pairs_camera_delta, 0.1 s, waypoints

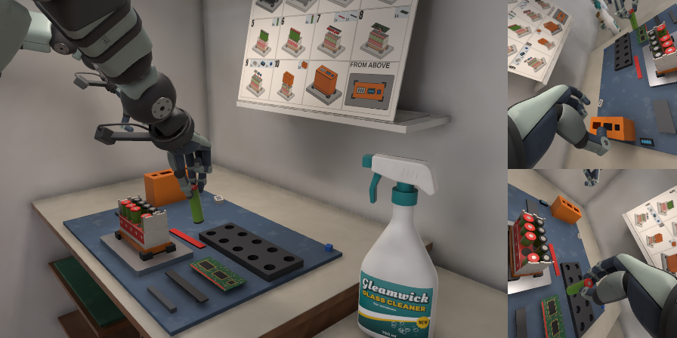R -101 32 712, 11 93 36, 29 -38 88, 11, tips 13 27 104, 19 52 105, 5 51 105, -8 35 48. L -251 -80 982, 3 96 28, -98 -3 17, 31, tips 12 -9 91, 13 -70 92, 5 -37 62, -8 -34 55. Base. Camera 378, -2 -96 -28

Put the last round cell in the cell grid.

R: position x=-83 y=-34 z=+12 rotation rx=+0.3 ry=+0.0 rz=-0.1 grip=-11 thumb thumb_x=+1 thumb_y=+13 thumb_z=-4 index index_x=-1 index_y=-6 index_z=-2 middle middle_x=+0 middle_y=-8 middle_z=-3 ring ring_x=+0 ring_y=+0 ring_z=+0 | L: position x=+0 y=+0 z=+0 rotation rx=+0.2 ry=-0.2 rz=-0.1 grip=+1 thumb thumb_x=+0 thumb_y=+0 thumb_z=+0 index index_x=+0 index_y=+0 index_z=+0 middle middle_x=+0 middle_y=+0 middle_z=+0 ring ring_x=+0 ring_y=+0 ring_z=+0 | base forward=+0 left=+0 turn_left=+0.0
